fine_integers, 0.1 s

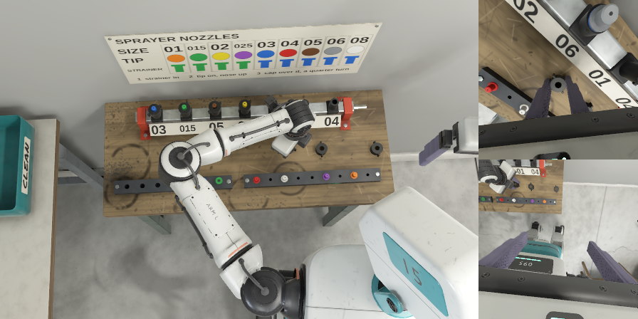R 300 -100 494, 0 0 -100, 0 -100 0, 128. L 444 179 15, 0 0 -100, 83 -55 0, 30. Base. Camera 46 279 1399, 25 2 -97, 6 -100 -1
30001,-9990,49414,-31406,-3,7,12800,44364,17868,1546,-27666,-14869,15,3048,0,0,0

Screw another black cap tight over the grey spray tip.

30000,-9993,49415,-31406,-3,7,12800,44364,17868,2646,-27667,-14870,14,2058,0,0,3
